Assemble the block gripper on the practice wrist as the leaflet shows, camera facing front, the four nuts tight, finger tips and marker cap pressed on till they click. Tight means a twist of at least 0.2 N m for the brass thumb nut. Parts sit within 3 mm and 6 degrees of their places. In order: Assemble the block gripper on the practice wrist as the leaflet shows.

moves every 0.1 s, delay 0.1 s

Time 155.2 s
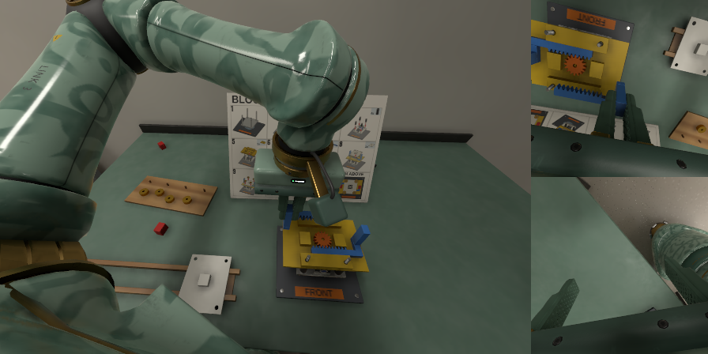C545 R610567247500600500448500415110e628535181 L512572291499600500400499506010e450511327 E529546

L501500499499500500500
hold
hold
hold
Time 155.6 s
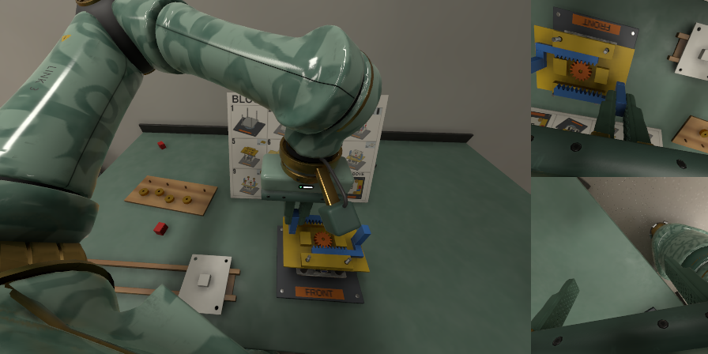C545 R610566247500600500448500415110e629535181 L514572290499600500400499506010e452511327 E529546

hold
L499506499505500499500
L500512498509500499500
L500515497511500499500
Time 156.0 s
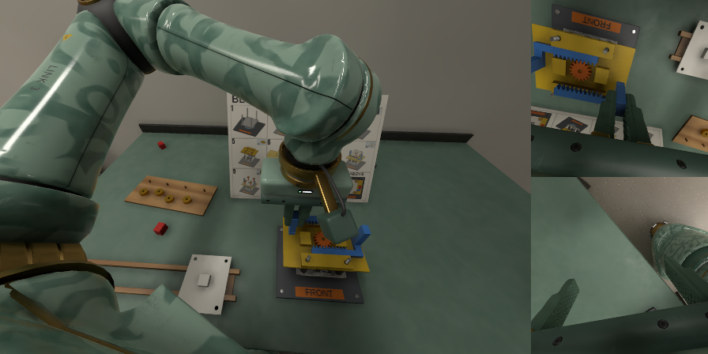C545 R610566247500600500448500415110e629535180 L514575290500600506400500506010e454511327 E529546

L500514497510500499500e515491494
L500511498506500500500e511490494
L500507499e506494496
L500504500e502499499
